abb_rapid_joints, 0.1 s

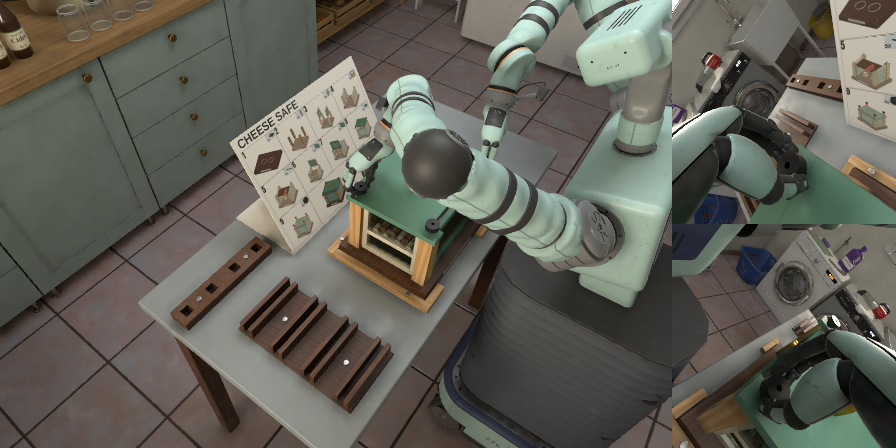R joints 136 55 -95 127 -58 40 151, 312 37 211, -1 -1 -100, -21 98 0, 20, tips 13 23 104, 20 56 106, 6 56 104. L joints 144 69 -120 117 -124 116 -83, 482 266 212, 0 0 -100, -31 -95 0, 19, tips 13 -23 104, 20 -55 105, 5 -56 105. Torso joints 165. Base. Camera 92 860 917, 40 -52 -76, -80 -60 0
T_ROB_R: MoveAbsJ [135.7,54.5,-95.2,126.7,-57.8,40.0,150.6], vmax, fine, tool0;
T_ROB_R: g_MoveTo 20.0;
T_ROB_R: Set_thumb [13.2,23.1,104.0];
T_ROB_R: Set_index [19.9,55.9,105.7];
T_ROB_R: Set_middle [5.6,55.5,104.3];
T_ROB_L: MoveAbsJ [143.6,69.0,-120.1,117.0,-123.9,115.6,-83.3], vmax, fine, tool0;
T_ROB_L: g_MoveTo 19.3;
T_ROB_L: Set_thumb [12.7,-23.4,104.3];
T_ROB_L: Set_index [20.5,-54.7,105.0];
T_ROB_L: Set_middle [4.8,-56.1,105.0];
Set_torso [164.7];
Set_base [0.0,0.0,0.0];

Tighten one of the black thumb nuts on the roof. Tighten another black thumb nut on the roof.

T_ROB_R: MoveAbsJ [135.9,54.8,-95.2,127.1,-58.0,39.6,150.7], vmax, fine, tool0;
T_ROB_R: g_MoveTo 5.2;
T_ROB_R: Set_thumb [15.2,34.6,101.5];
T_ROB_R: Set_index [18.9,48.4,103.2];
T_ROB_R: Set_middle [4.6,51.0,103.8];
T_ROB_L: MoveAbsJ [143.7,69.2,-120.0,117.1,-123.9,115.4,-83.6], vmax, fine, tool0;
T_ROB_L: g_MoveTo 4.8;
T_ROB_L: Set_thumb [11.9,-37.7,100.2];
T_ROB_L: Set_index [19.1,-47.9,103.1];
T_ROB_L: Set_middle [4.6,-48.9,102.2];
Set_base [0.0,-0.1,0.0];
